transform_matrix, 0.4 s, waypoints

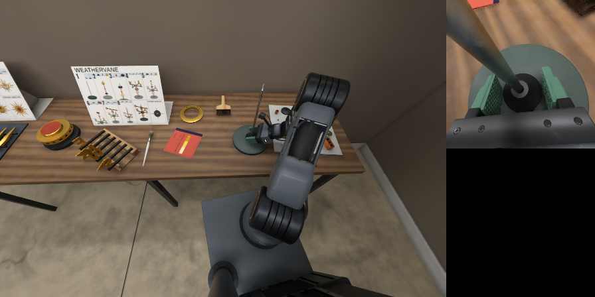R 473 -101 45, 42 74 -53, 87 -50 0, 59. Base. Camera 7 151 717, 52 -12 -84, -22 -98 0
matrix: 0.259 0.868 0.424 0.473 0.458 -0.497 0.737 -0.101 0.850 0.004 -0.526 0.045; gripper: 0.059
base: 0.000 0.000 0.000

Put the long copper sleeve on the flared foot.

matrix: 0.258 0.867 0.426 0.475 0.458 -0.498 0.736 -0.102 0.851 0.005 -0.526 0.046; gripper: 0.072
